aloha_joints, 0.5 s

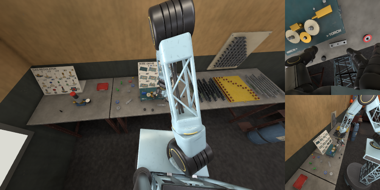R joints -30 37 -25 131 44 21 73, 534 67 952, 0 -1 -100, -27 -96 1, 93, tips 0 -59 176, 30 124 157, 0 57 178, -30 118 163. Torso joints 631. Base. Camera 11 209 1771, 56 4 -83, 7 -100 0
[-0.531, 0.642, -0.443, 2.280, 0.765, 0.363, 1.280, 0.61, 0.000, -0.059, 0.176, 0.030, 0.124, 0.157, 0.000, 0.057, 0.178, -0.030, 0.118, 0.163, 0.631, 0.000, 0.000, 0.000]

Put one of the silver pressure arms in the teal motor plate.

[-0.301, 0.696, -0.230, 2.308, 0.738, 0.202, 0.934, 0.62, 0.000, -0.060, 0.176, 0.030, 0.124, 0.157, 0.000, 0.057, 0.178, -0.030, 0.125, 0.157, 0.631, 0.000, 0.000, 0.000]
